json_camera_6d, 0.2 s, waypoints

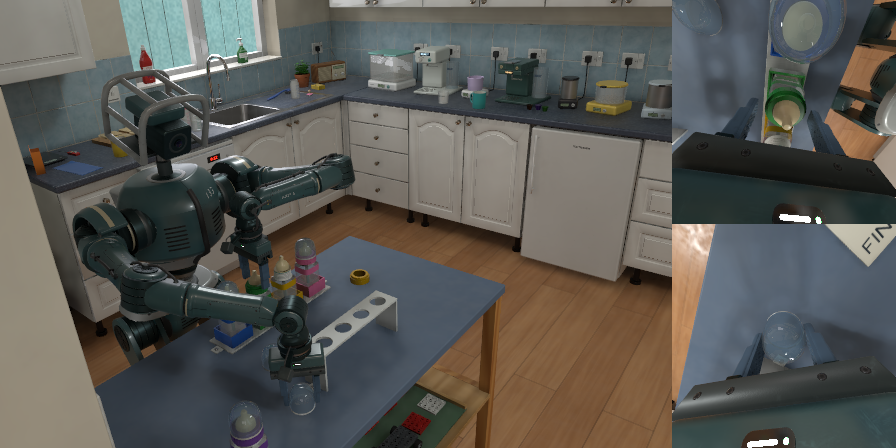R -72 365 1174, 7 90 43, -99 10 -4, 54. L -209 142 1447, 6 90 44, -71 -27 64, 70. Base. Camera 867, -6 -90 -42
{"right": {"position": [-0.072, 0.365, 1.174], "rotation": [0.079, 0.421, -0.904, -0.994, 0.100, -0.040], "gripper": 0.054}, "left": {"position": [-0.209, 0.142, 1.447], "rotation": [-0.697, 0.349, -0.626, -0.715, -0.271, 0.645], "gripper": 0.070}, "base": [0.000, 0.000, 0.000]}

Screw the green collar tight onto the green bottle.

{"right": {"position": [-0.079, 0.327, 1.171], "rotation": [0.217, 0.405, -0.888, -0.974, 0.157, -0.166], "gripper": 0.051}, "left": {"position": [-0.211, 0.114, 1.433], "rotation": [-0.678, 0.363, -0.639, -0.733, -0.261, 0.628], "gripper": 0.070}, "base": [0.000, 0.000, 0.000]}
